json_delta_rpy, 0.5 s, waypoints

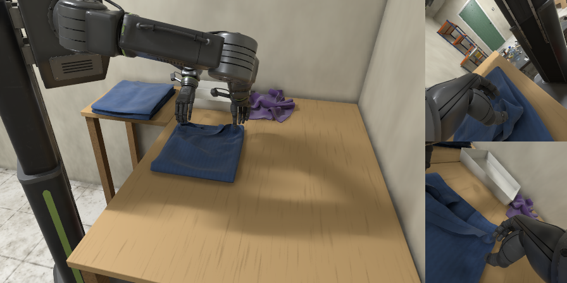R 525 -99 76, -9 -11 -99, 65 75 -14, 34, tips 12 16 104, 18 63 106, 3 63 105, -11 63 102, -23 65 92. L 371 32 73, -10 -12 -99, 65 74 -16, 34, tips 12 -16 105, 18 -63 105, 3 -63 105, -10 -63 102, -23 -65 92. Base. Camera -7 -906 612, 40 74 -54, 88 -47 0

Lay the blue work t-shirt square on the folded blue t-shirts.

{"right": {"position": {"x": -14.2, "y": -6.9, "z": 10.2}, "rotation": {"roll": 12.8, "pitch": -10.3, "yaw": -1.2}, "grip": 0.56, "thumb": {"thumb_x": -0.1, "thumb_y": -4.6, "thumb_z": 0.0}, "index": {"index_x": 0.0, "index_y": 5.8, "index_z": 0.0}, "middle": {"middle_x": 0.0, "middle_y": 5.7, "middle_z": 0.0}, "ring": {"ring_x": 0.0, "ring_y": 5.7, "ring_z": 0.0}, "little": {"little_x": -0.1, "little_y": 5.0, "little_z": 0.0}}, "left": {"position": {"x": -6.3, "y": -11.2, "z": 11.1}, "rotation": {"roll": 11.3, "pitch": -9.4, "yaw": -0.9}, "grip": 0.56, "thumb": {"thumb_x": 0.5, "thumb_y": 5.6, "thumb_z": 0.0}, "index": {"index_x": 0.0, "index_y": -5.7, "index_z": 0.0}, "middle": {"middle_x": 0.0, "middle_y": -5.6, "middle_z": 0.0}, "ring": {"ring_x": 0.1, "ring_y": -5.7, "ring_z": 0.0}, "little": {"little_x": -0.1, "little_y": -5.6, "little_z": 0.1}}, "base": {"forward": 0.1, "left": -0.1, "turn_left": 0.0}}
